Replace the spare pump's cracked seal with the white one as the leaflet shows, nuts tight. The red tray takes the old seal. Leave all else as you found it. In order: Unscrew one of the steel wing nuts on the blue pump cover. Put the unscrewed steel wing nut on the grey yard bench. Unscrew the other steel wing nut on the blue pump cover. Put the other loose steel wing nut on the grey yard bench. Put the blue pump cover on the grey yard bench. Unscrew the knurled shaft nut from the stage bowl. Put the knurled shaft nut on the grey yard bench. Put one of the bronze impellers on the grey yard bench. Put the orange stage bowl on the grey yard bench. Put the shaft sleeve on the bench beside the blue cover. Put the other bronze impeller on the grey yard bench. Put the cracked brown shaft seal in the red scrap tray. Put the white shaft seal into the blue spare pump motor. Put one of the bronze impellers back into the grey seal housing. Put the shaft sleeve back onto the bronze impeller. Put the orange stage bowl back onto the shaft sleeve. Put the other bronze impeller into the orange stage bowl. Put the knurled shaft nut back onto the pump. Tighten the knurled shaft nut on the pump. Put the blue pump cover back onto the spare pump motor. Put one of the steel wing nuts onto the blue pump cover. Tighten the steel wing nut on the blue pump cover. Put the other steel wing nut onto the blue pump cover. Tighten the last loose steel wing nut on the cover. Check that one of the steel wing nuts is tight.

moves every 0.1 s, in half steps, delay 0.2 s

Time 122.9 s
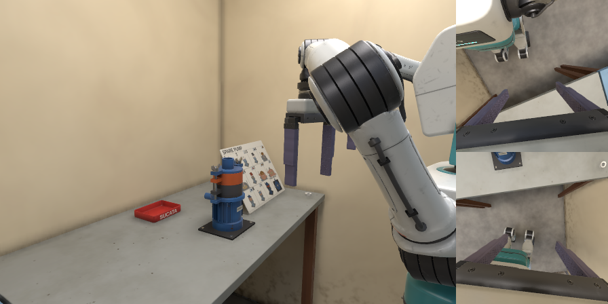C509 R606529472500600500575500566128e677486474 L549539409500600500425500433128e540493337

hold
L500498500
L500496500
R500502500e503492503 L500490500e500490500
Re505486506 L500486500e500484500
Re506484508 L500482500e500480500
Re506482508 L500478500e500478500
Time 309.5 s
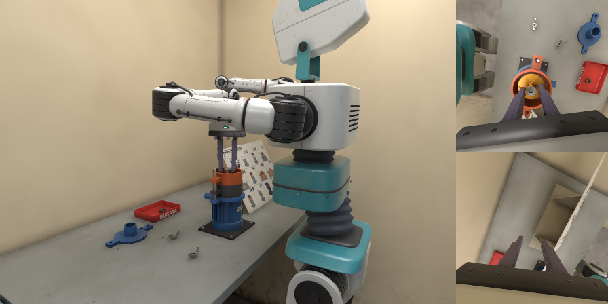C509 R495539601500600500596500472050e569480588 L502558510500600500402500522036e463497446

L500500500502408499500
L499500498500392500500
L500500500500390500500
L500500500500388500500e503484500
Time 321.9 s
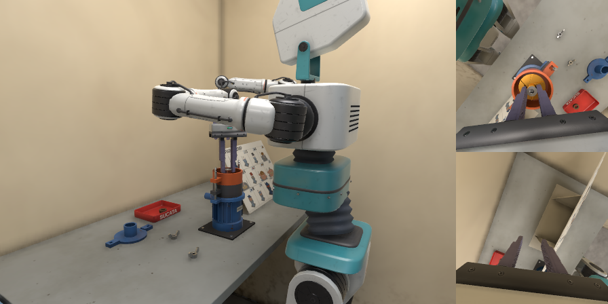C509 R495539601500600500596500472050e569480588 L503558510501600499404500472026e463496446

hold
L494500502501502502518
hold
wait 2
L502498499
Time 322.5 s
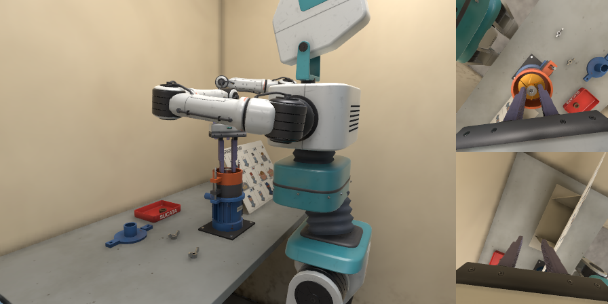C509 R495539601500600500596500472050e569480588 L502558510500600500404500473044e463496446

L502486499501492502500
L500472500500482500500
L500456500500474500500
L496446498500468500522
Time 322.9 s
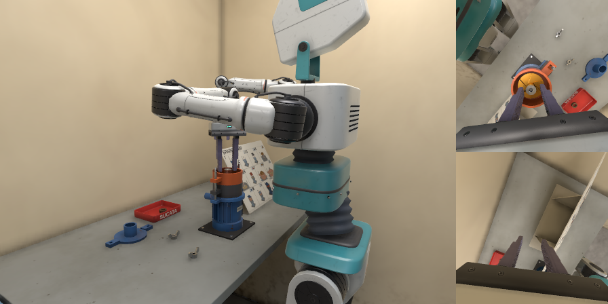C509 R495539601500600500596500472050e569480588 L502555510500600500406500467044e463494446

L479458494500464500500
L458478490500462500500
L445496486499462498500
L439504485500462500500
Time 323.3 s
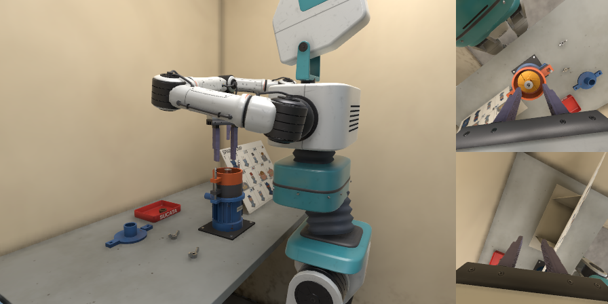C509 R495539601500600500596500472050e569480588 L496546508500600500420500440066e463489442

L440512484500462500500
L440516484500462500500
L442520486500462500500
L445524486500462500500
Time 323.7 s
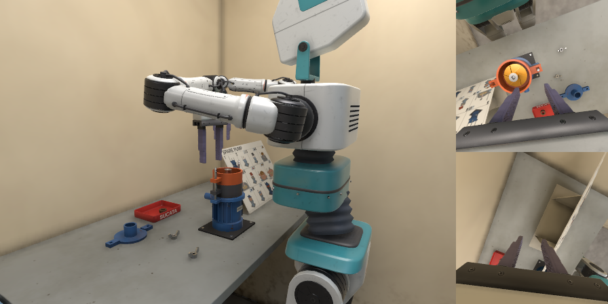C509 R495539601500600500596500472050e569480588 L484549505500600500438500422066e460491434

L446530485498462501500
L447534486498462501500e494510474
L447536486501464502500
L449538488501464502500
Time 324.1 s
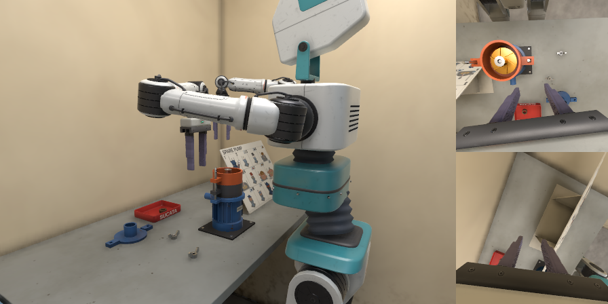C509 R495539601500600500596500472050e569480588 L472555502500600500463500407066e459494428

L449540488500462500500
L449538488500462500500
L447538486500462500500
L447538486501462502500
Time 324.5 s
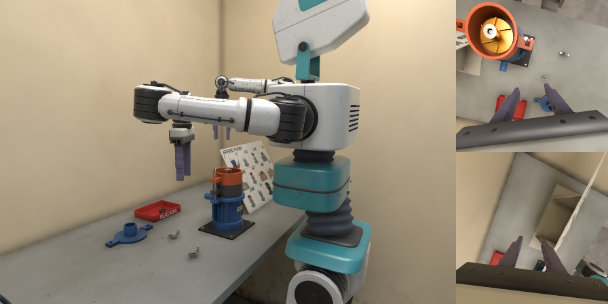C509 R495539601500600500596500472050e569480588 L461564499500600500491500400066e458498424

L449540488501462502500
L449540488500462500500
L449540488500462500500
L447538486500464503500
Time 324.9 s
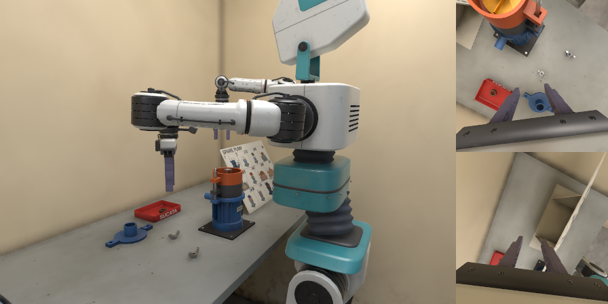C509 R495539601500600500596500472050e569480588 L450572496501600500520500402066e457503421

L450538486500464503500
L450538486500462500500
L449540488500462500500
L449540488501462502500
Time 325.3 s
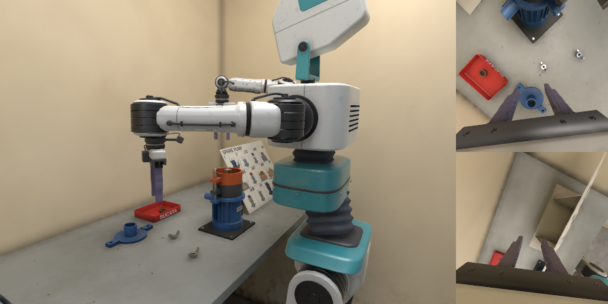C509 R495539601500600500596500472050e569480588 L438581493500600500547500412066e457507421

L449540488501462502500
L449538488501464502500
L450538486500464500500
L451536488500466500500
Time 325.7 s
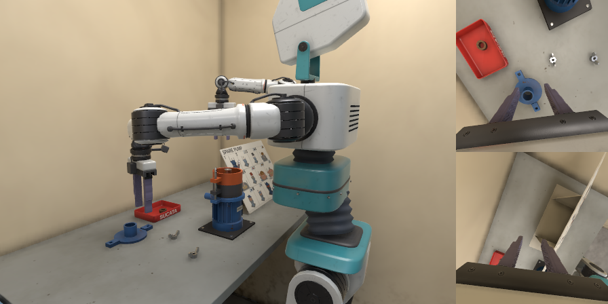C509 R495539601500600500596500472050e569480588 L426591490500600500572500431066e458511422

L464528491500472503500
L475518495500482503500
L486508496
L496504498500498500500
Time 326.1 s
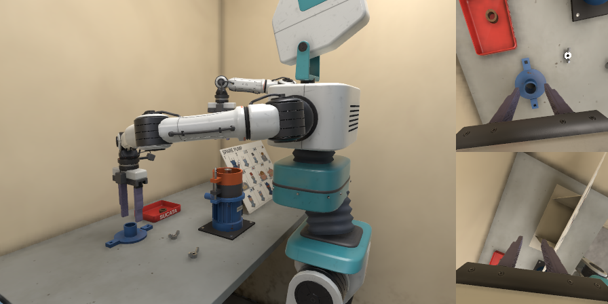C509 R495539601500600500596500472050e569480588 L418596488500600500584500445066e458515425

hold
hold
hold
hold
L500520503
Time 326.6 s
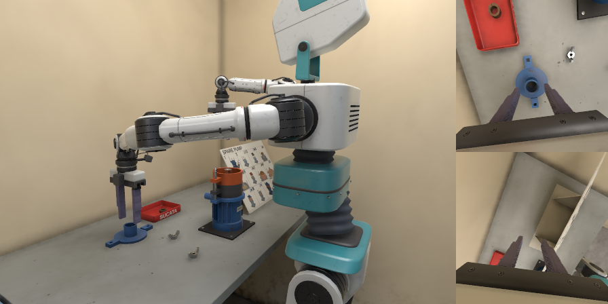C509 R495539601500600500596500472050e569480588 L418596488500600500584500446066e458515426

L498540504
L500548503
L500542503
L500528503
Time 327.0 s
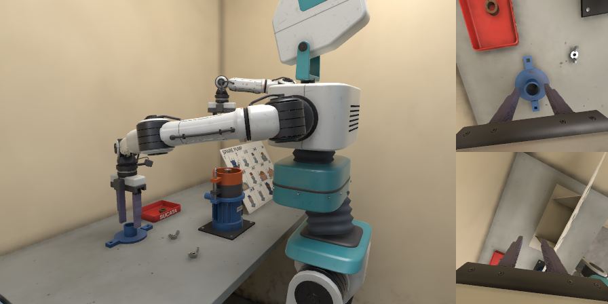C509 R495539601500600500596500472050e569480588 L418603488500600500584500446066e459518428

L498514501501500502460
L499506498501500502460
L500504500500500500460
hold
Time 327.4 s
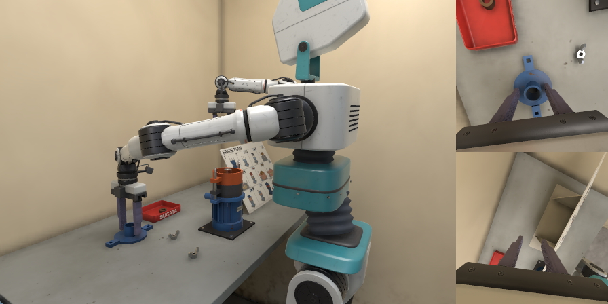C509 R495539601500600500596500472050e569480588 L418607488500600500584500446066e459520429

L501500502500500500460
L500500500500500500490
L500500500500500500490
L500500500500498500490
hold
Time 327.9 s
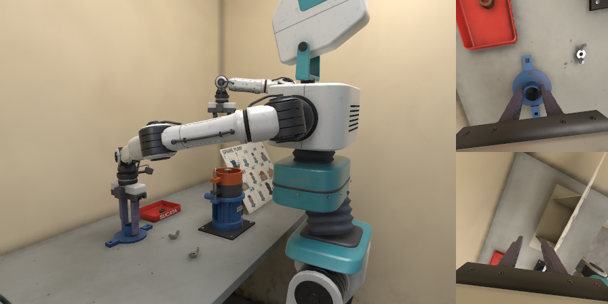C509 R495539601500600500596500472050e569480588 L418608489500600500584500446043e460521429

L500500500500500500500
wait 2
L515482503
L533460509
L550436514e492460471
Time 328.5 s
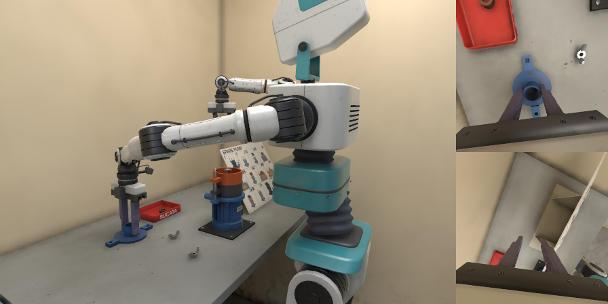C509 R495539601500600500596500472050e569480588 L419608489500600500584500446043e459520428

L562424516e493454472
L568420517
L569420516
L568420517
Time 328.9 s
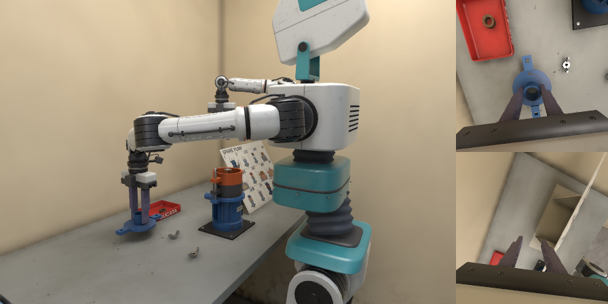C509 R495539601500600500596500472050e569480588 L432592492499600500584501446043e458511422

L569418518
L569418518
L569420518
L569420518
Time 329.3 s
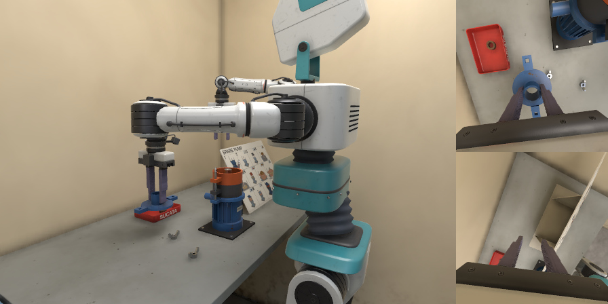C509 R495539601500600500596500472050e569480588 L445577495499600500584500446043e457503421

L568420517
L568420517
L571422517
L572424519e512454527
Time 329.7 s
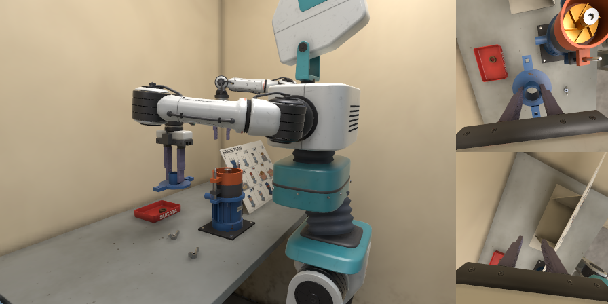C509 R495539601500600500596500472050e569480588 L460560499500600500584500446043e458495425

L576432520e514452530
L586454523e515464537
L594478524e514480545
L600492524e516486551
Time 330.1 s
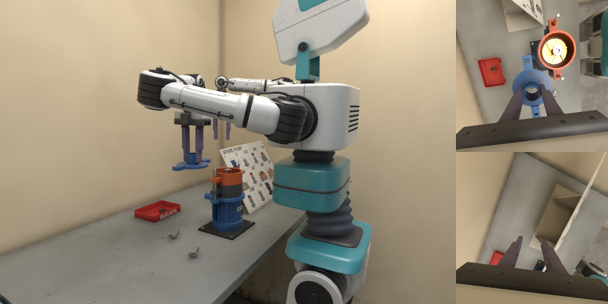C509 R495539601500600500596500472050e569480588 L476544503500600500584500446043e461486432

L597496524
L578498519
L553498514
L526500507
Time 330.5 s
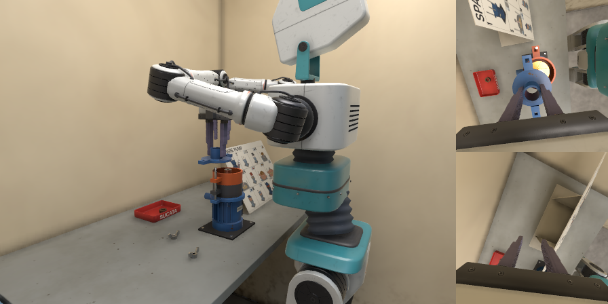C509 R495539601500600500596500472050e569480588 L499543509499600500584500446043e465483443

hold
L500498500
hold
L500500500
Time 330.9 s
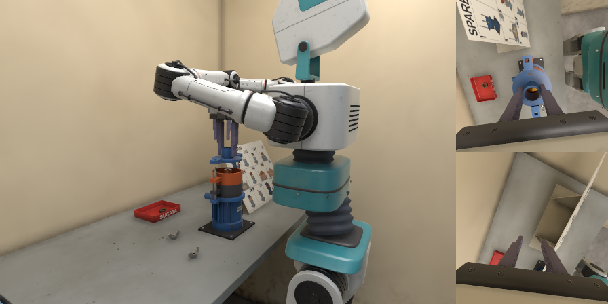C509 R495539601500600500596500472050e569480588 L502543510500600500584500446043e466483445

L502508499
L503516497500502500500
L502518499
L499518498
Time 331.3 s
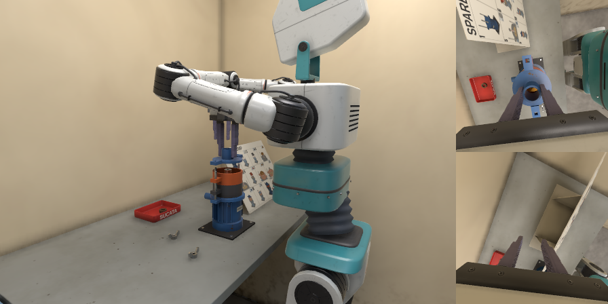C509 R495539601500600500596500472050e569480588 L503545510500600500584500446043e465484445

L499522498
L500526500
L500524500
L499518498
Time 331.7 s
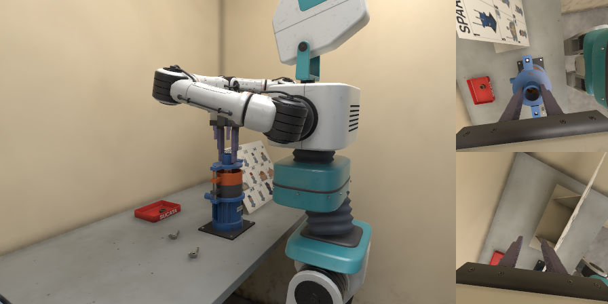C509 R495539601500600500596500472050e569480588 L503550510500600500584500445043e465487445

L499508498
L499502498
hold
hold
